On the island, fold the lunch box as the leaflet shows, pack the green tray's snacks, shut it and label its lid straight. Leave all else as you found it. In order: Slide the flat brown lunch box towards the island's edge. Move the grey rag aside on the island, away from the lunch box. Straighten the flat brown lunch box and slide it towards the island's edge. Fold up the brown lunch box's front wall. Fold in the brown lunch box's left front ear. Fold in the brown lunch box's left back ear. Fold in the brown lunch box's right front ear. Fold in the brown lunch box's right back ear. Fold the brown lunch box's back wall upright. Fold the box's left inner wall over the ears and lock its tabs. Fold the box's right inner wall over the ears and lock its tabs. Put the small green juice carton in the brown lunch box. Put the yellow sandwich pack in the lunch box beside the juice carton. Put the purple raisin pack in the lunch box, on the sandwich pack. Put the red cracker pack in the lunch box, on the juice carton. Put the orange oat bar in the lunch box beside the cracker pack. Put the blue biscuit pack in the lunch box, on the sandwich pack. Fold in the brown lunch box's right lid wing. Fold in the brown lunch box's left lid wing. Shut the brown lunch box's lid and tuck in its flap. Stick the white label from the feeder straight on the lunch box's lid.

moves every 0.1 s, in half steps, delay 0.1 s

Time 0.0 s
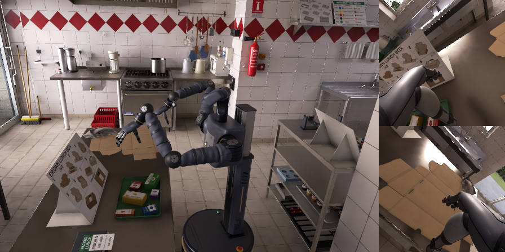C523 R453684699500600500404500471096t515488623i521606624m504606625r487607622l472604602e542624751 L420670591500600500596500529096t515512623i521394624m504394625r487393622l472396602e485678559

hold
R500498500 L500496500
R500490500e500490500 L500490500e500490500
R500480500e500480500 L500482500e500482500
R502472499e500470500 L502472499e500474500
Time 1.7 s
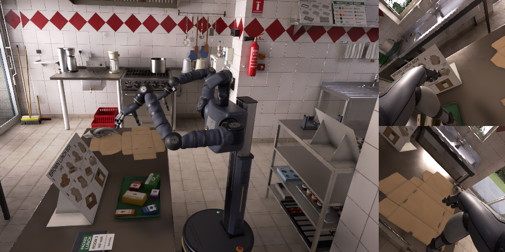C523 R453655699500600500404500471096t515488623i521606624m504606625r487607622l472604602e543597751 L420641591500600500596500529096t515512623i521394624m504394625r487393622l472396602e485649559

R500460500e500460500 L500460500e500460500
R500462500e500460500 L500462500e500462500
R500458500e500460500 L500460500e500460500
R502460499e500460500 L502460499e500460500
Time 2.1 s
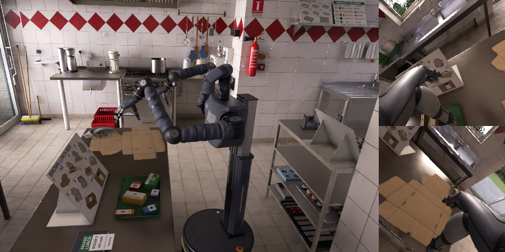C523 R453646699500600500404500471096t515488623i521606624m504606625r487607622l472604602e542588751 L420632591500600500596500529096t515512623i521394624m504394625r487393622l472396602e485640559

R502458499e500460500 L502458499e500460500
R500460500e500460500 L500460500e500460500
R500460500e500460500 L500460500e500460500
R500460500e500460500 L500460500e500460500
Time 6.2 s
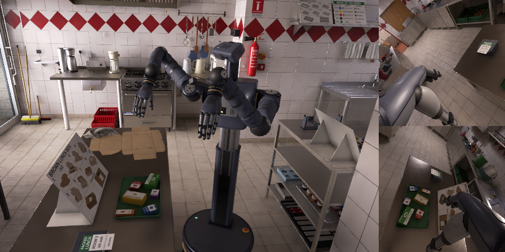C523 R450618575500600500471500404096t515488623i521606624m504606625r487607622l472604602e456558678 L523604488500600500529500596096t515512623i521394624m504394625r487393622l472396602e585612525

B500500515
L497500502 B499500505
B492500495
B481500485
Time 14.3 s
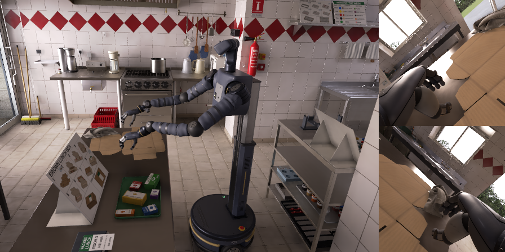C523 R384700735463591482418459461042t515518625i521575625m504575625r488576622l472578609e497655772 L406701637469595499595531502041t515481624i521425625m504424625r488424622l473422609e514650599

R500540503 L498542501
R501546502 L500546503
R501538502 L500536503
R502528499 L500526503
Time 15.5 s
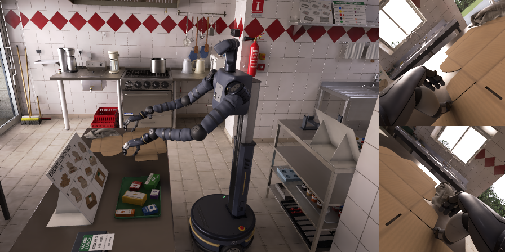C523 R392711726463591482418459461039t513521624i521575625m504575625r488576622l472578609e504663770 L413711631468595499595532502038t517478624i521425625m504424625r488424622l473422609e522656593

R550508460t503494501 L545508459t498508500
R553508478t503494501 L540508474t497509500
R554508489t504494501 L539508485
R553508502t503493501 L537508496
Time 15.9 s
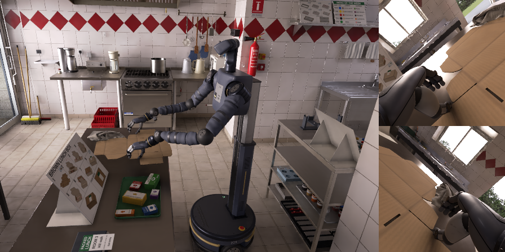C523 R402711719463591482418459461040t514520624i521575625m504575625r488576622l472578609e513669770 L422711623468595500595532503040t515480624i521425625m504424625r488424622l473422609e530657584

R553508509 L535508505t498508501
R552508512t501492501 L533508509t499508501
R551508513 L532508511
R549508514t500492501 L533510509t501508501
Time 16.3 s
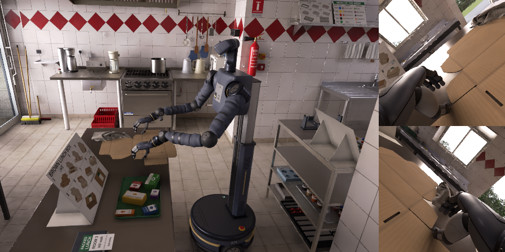C523 R413711721463591482418459461040t517520624i521575625m504575625r488576622l472578609e523672775 L429711624468595499595532502041t513481624i521425625m504424625r488424622l473422609e534659582

R548508513t500491501 L532510507
R545508508t499491501 L531510505t502509501
R541508506502500499500 L528510505
R536510506t499491500 L525510504e511502492
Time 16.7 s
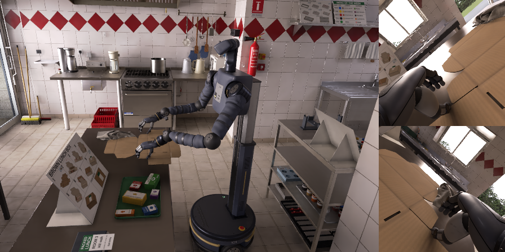C523 R422710723463591482418458461041t516519625i521575625m504575625r488576622l472578609e531673778 L435711626468595499595532502041t514481624i521425625m504424625r488424622l473422609e538660580

R531510505t499491500 L521510505
Lt501510501
R507508503t499491501
hold
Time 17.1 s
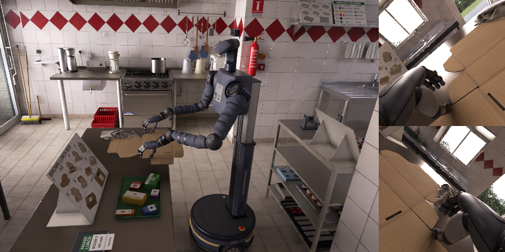C523 R427711724463591482418459461041t516519624i521575625m504575625r488576622l472578609e535673780 L437711627468595499595532502041t515481624i521425625m504424625r488424622l473422609e539660579

Rt499490501
R503506500 Lt502509501
R500490500t498490500
R496470501t498489500i500501500m500502500r500501500l500502500
R482462498500502500500t499494500
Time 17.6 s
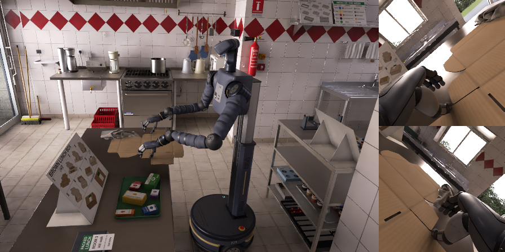C523 R427709724463591483418459461048t514512625i521575625m504575625r488576622l472578609e534672780 L437711627468595499595532502042t515481625i521425625m504424625r488424622l473422609e539660579

R471468496500506497500t501502500i500504500m500504500r500504500l500504500
R461478493501508494500t501505500 L504512499
R455484492501510494500t501502499i500505500m500505500r500505500l500505500
R453486492501512494500
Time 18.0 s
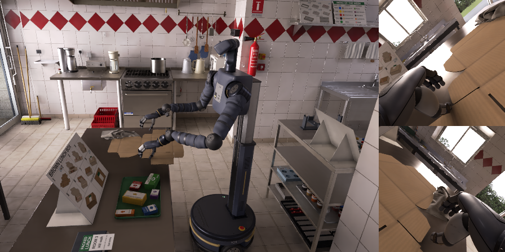C523 R421703723465592484415461464052t515512625i521579625m504579625r488580622l472582609e527673776 L437711627468595499595532502042t515481625i521425625m504424625r488424622l473422609e539660579

R451488493501512494500t500497500i500504500m500504500r500504500l500504500
R451488493501512494500t500497500i500504500m500503500r500504500l500503500 Lt502510500
R451488493504512495500t500497500m500503500
R451488493504512495500t500496500i500504500m500504500r500504500l501503500
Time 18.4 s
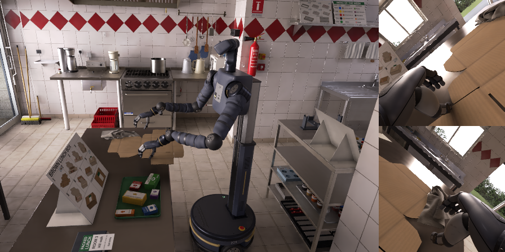C523 R410700722468594488410466472059t515510624i521584625m504584625r488585622l472587609e518673767 L437711627469595499595531502042t515481625i521425625m504424625r488424622l473422609e539660579

R451486493501512494500
R451486493501512494500t500495500i500505500m500505500r500505500l501503499
R451488493501512494500l500503499
R451488493501512494500t500495500i500505500m500505500r500505500l499505498
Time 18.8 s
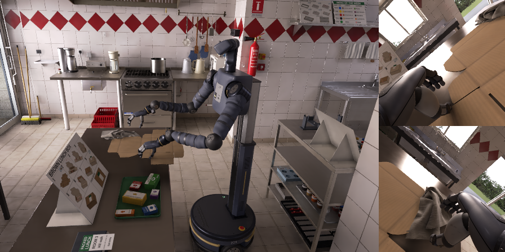C523 R400697721471595492407470479069t515505624i521589625m504589625r488590622l473591609e508671759 L437711627469595499595532502042t515482624i521425625m504424625r488424622l473422609e539660579

R451486493502512496500 Lt501510500
R451486493502512496500t500495500i500505500m500505500r500505500l500504498
R452488494501512494500l500502499
R452488494503510493500t500495500i500505500m500505500r500505500l500504499 Lt501509501
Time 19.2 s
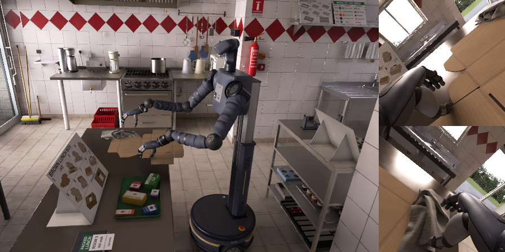C523 R390694719474597495404474488080t515499624i521595625m504595625r488595622l472596606e498666751 L437711627469595499595531502042t515482624i521425625m504424625r488424622l473422609e539660579

R451488493504512495500
R451488493502512496500t500495500i500504500m500505500r500505500l500503498
R454488493502510496500i500503500
R471492496500506497500
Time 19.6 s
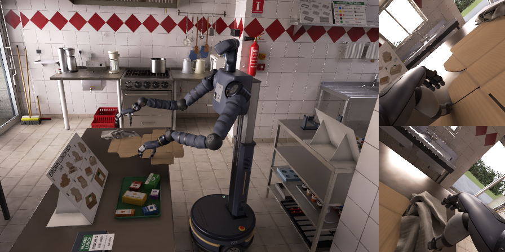C523 R379692718478598499402478495092t515493624i521600625m504600625r488601622l472598606e488658743 L437711627469595499595531502042t515482624i521425625m504424625r488424622l473422609e539660579

Lt500509501
hold
hold
R501500502
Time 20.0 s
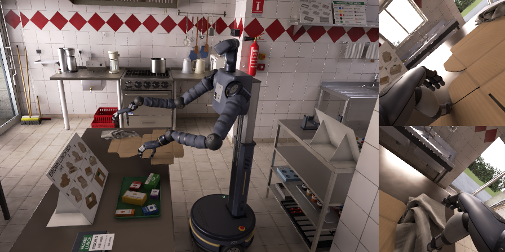C523 R377691718479598499402479497094t515492624i521601625m504601625r488602622l473597606e487657742 L437711627469595499595531502042t515481624i521425625m504424625r488424622l473422609e539660579

R502500506500502500500 L505510504 B501500501
R503500508 L506510505 B502500504
R506500508 L506510508t501509501 B503500507
R509502509 L509510509499502498500 B503500509
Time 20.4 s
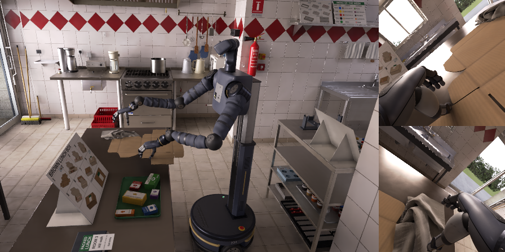C523 R377691717479598499402479497094t515492624i521601625m504601625r488602622l473597606e487657742 L437711627469595499595531503042t516481624i521425625m504424625r488424622l473422609e540660579

R511502516500502500500 L510510510 B504500511
R513500522500504500500 L508510514500502500500 B505500513
R516500530500504500500 L507512520500504500500t497509500 B506500515
R516502537502504499500 L507512524499506498500t495509500 B507500517
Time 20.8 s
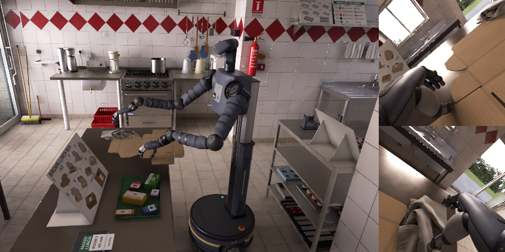C523 R377691714479598499402479496094t515492624i521601625m504601625r488602622l473597606e486660742 L439711625469595499595531505042t519482625i521425625m504424625r488424622l473422609e541661578

R517502542502506499500 L507512527499506498500 B508500518
R520500547500508500500 L505510531499506498500t493509500 B508500519
R524500552500508500500 L504512534497506500500t493508500 B508500521
R525500556500506500500 L505512535498508501500t493507500 B509500522
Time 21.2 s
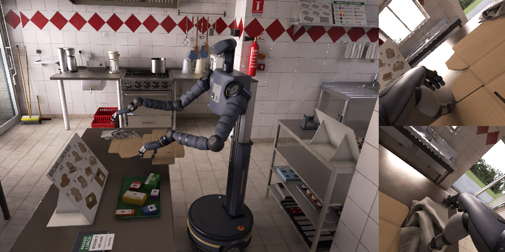C523 R376691712479598499402479495094t515492624i521601625m504601625r488602622l473597606e484664743 L439711623469595499595531506043t518483625i521425625m504424625r488424622l473422609e542662578

R526502558500506500500 L505512538500508500500t493507500 B509500523
R524502562500508500500 L504512541499508498500e488504514 B509500523
R526502565502510499500 L504512544497510500500t494506500 B510500524
R528500568502510499500 L504510544497510500500t494507500 B510500524
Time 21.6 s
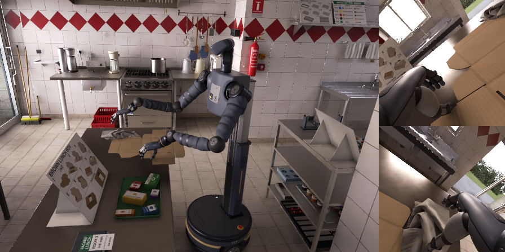C523 R376691711479598498403478494094t515492624i521601625m504601625r488602622l473597606e482667744 L440711623469595499595531507042t515482624i521425625m504424625r488424622l473422609e543663577

R527500567500508500500 L502512545499510498500 B510500524
R527500569499508498500 L502512548500510500500t495506500 B510500524
R527502569499510498500e529502553 L500510546498510501500 B510500524
R525502568502510499500 L500512546498508501500 B509500524
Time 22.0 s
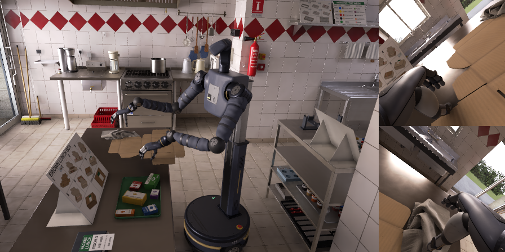C523 R376691710479598498402479493094t515492624i521601625m504601625r488602622l473597606e480669747 L440711622469595499595531507042t514482624i521425625m504424625r488424622l473422609e544665577

R525502568502508499500 L499512544497508500500 B509500522
R524500566500508500500 L501512543499510498500t497505500 B509500521
R523500564500510500500 L500510542500510500500e486502515 B508500520
R522502560500510500500 L499510540500508500500e488502514 B508500519
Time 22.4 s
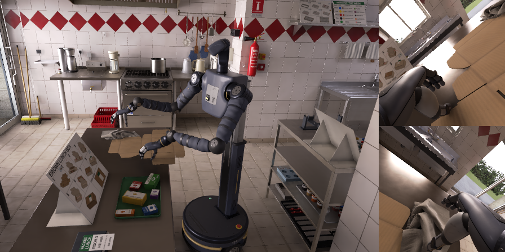C523 R376691710479598498403479493094t515492624i521601625m504601625r488602622l473597606e479669749 L440711622469595499595531506043t513483624i521425625m504424625r488424622l473422609e544666578

R521502558502508499500 L498510538498508501500t499504500 B507500517
R518502553500506497500 L499512537498508501500t500503501 B506500515
R516500550500506500500 L500512534500508500500 B506500514
R517500545500506500500 L499512533500506500500t502501501 B505500512
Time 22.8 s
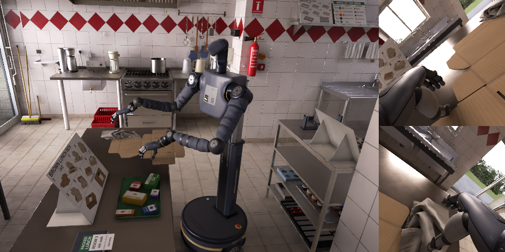C523 R376691712479598499402479494094t515492624i521601625m504601625r488602622l473597606e479668751 L439711623469595498595531506044t511484624i521425625m504424625r488424622l473422609e544666579

R512502538502506499500 L495512528500504500500 B504500510
R509502533502506499500 L496512525500504500500t505500501 B503500507
R506502530500504500500 L496512522500504500500t507499501 B502500505
R504502524500504500500 L495512518500504500500
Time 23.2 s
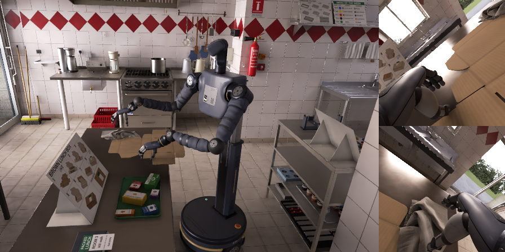C523 R376691714479598499402479495094t515492624i521601625m504601625r488602622l473597606e480668752 L439711624469595499595531505043t510483624i521425625m504424625r488424622l473422609e543667580

R503502518 L498512514t508500500
R501502512 L500512510501502502500
R500502507 L500510507t507502500
R501500504 L498508504t505504501
